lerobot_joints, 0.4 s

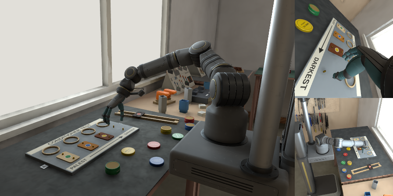R joints -121 -68 -116 88 -27 47 -71, 529 -30 61, 0 0 -100, 38 92 0, 56, tips 12 5 105, 18 73 105, 3 74 105. Torso joints 553. Base. Camera -66 758 453, 46 -84 -28, -87 -49 2
{"j1.pos": -121.1, "j2.pos": -68.2, "j3.pos": -116.0, "j4.pos": 87.7, "j5.pos": -27.0, "j6.pos": 47.4, "j7.pos": -70.5, "grip.pos": 69, "thumb_x.pos": 12.5, "thumb_y.pos": 5.4, "thumb_z.pos": 104.9, "index_x.pos": 17.7, "index_y.pos": 73.5, "index_z.pos": 105.4, "middle_x.pos": 3.5, "middle_y.pos": 73.7, "middle_z.pos": 105.2, "t1.pos": 552.8, "forward.pos": 0.0, "left.pos": 0.0, "turn_left.pos": 0.0}

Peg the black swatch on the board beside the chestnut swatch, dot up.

{"j1.pos": -113.4, "j2.pos": -64.6, "j3.pos": -119.3, "j4.pos": 90.0, "j5.pos": -25.6, "j6.pos": 38.4, "j7.pos": -60.7, "grip.pos": 69, "thumb_x.pos": 12.6, "thumb_y.pos": 5.5, "thumb_z.pos": 104.9, "index_x.pos": 17.7, "index_y.pos": 73.8, "index_z.pos": 105.4, "middle_x.pos": 3.4, "middle_y.pos": 73.7, "middle_z.pos": 105.2, "t1.pos": 552.8, "forward.pos": 0.1, "left.pos": -0.2, "turn_left.pos": 0.0}
